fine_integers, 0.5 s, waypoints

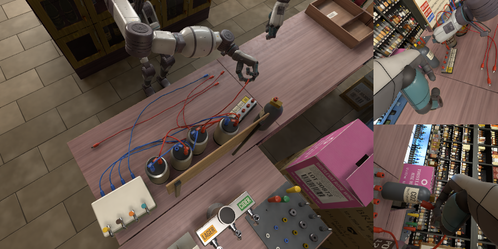R 901 114 274, 79 -44 -43, 54 83 15, 0, tips 25 48 133, 28 64 135, 9 56 78. L 737 385 322, 0 0 -100, -75 66 0, 11, tips 24 -36 133, 26 -80 135, 9 -55 93. Base. Camera 1219 -566 1184, -31 27 -91, 58 81 4
90084,11366,27418,6645,19119,-2188,0,2529,4766,13308,2793,6402,13512,865,5602,7848,73749,38507,32219,-12882,28630,-3,1061,2418,-3623,13343,2598,-7984,13504,870,-5465,9293,0,0,0

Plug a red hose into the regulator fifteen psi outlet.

97144,11765,16206,3653,16696,-2703,0,2723,6658,12212,3206,4620,12320,867,5606,7843,73795,38481,32257,-12880,28632,-21,1051,2440,-3600,13295,2592,-7970,13505,798,-5461,9238,4,0,0
